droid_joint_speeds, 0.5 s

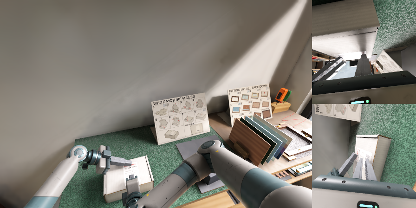R joints 58 18 -109 121 -4 -104 17, 541 -27 95, 83 -1 -56, -56 0 -83, 11. L joints 36 18 -38 80 82 -71 -62, 632 -25 94, 0 -82 -57, 100 0 0, 0. Torso joints 834. Base. Camera 140 -25 762, 81 -24 -53, -29 -96 0

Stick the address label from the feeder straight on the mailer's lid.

[0.26, 0.47, 0.42, 0.41, 0.97, 0.17, -0.23, 0.72, 0.07, 0.34, 0.04, 0.36, 0.09, -0.21, 0.24, 0.87, 0.000, 0.000, 0.000, 0.000]
